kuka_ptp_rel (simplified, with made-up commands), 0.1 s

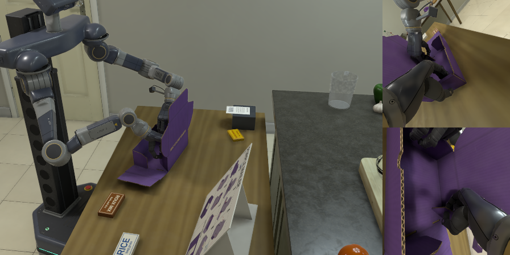R joints 35 46 -71 92 31 -65 -14, 565 -95 39, 30 -24 -92, 64 77 1, 0, tips 16 37 106, 19 51 108, 6 46 62, -10 43 56, -22 42 51. L joints 46 60 -80 86 90 -69 -55, 479 97 44, 5 -6 -100, -8 99 -7, 22, tips 15 -28 125, 24 -65 125, 6 -64 125, -10 -39 58, -21 -39 59. Torso joints 492. Base. Camera 1214 -1364 1008, -33 80 -50, 92 38 0

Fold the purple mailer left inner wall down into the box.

L: GRIP(21.5)
L: SET_index({index_x 0.0, index_y -1.1, index_z 0.1})
L: SET_middle({middle_x 0.0, middle_y -1.2, middle_z 0.5})
L: SET_ring({ring_x 0.2, ring_y -0.3, ring_z 1.0})
